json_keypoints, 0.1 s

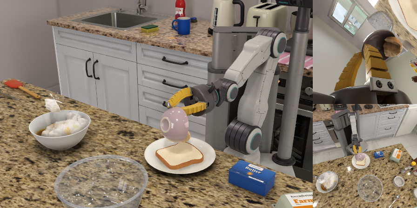R 350 -225 144, 79 -61 5, 38 42 -83, 9. Camera 1307 -122 601, -90 -14 -41, -14 99 -2
{"arm": {"points": [255.7, -151.9, 137.8, 345.0, -231.4, 155.8, 355.9, -219.2, 131.6]}}

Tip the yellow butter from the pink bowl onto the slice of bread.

{"arm": {"points": [254.2, -154.0, 137.1, 343.2, -234.2, 150.8, 352.9, -223.2, 132.8]}}
